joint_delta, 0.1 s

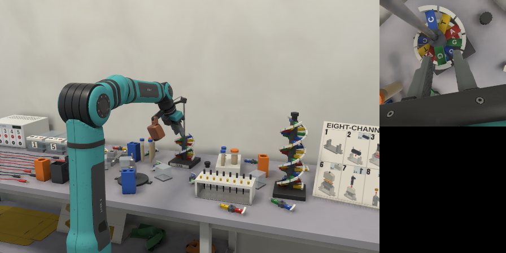R joints -18 -1 101 -14 56 -147, 721 164 165, 46 -7 -89, -17 -99 -1, 29. Base. Camera -493 -777 590, 78 57 -25, 58 -81 -1

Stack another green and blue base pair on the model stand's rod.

R520475488516550602503 B500500500
